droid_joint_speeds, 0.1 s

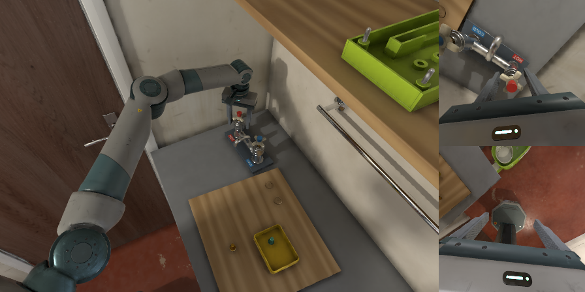R joints 109 14 -72 123 -62 98 -66, 362 3 328, 0 0 -100, 0 -100 0, 128. L joints 58 105 -82 56 110 -76 -140, 188 939 96, 0 0 -100, -100 -2 0, 66. Torso joints 684. Camera 431 201 956, -26 55 -79, 93 36 -5

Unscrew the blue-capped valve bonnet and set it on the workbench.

[0.00, 0.00, 0.00, 0.00, 0.00, 0.00, 0.00, 0.00, -0.09, 0.09, 0.56, -0.02, -0.23, -0.43, 0.04, 0.48, 0.000]
